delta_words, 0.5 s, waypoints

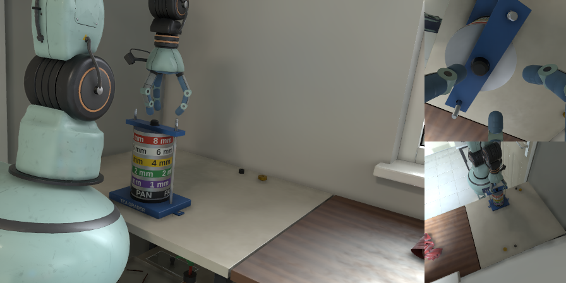R -110 169 1019, 1 100 1, 58 -1 81, 66, tips 0 -42 146, 35 21 146, -35 21 146. Base. Camera 1168, 2 23 97, 100 -10 0

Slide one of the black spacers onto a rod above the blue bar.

R right 86 down 22 away 108 tipaway 0 open 1t500500500i501500500m500501500
